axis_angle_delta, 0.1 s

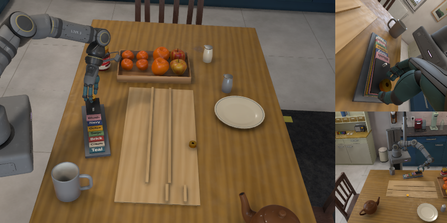R 389 260 77, -1 0 -100, -55 -84 0, 36, tips 13 15 104, 20 64 106, 5 63 105. Base. Camera 292 -963 1027, 23 73 -64, 96 -26 5

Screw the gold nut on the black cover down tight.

position: 0.0 0.0 0.8; rotation: 0.00 0.00 1.00 33.7; gripper: 3.6; thumb: 0.0 -0.1 0.0; index: 0.0 0.0 0.0; middle: 0.0 0.1 0.0
base: 0.0 0.0 0.0
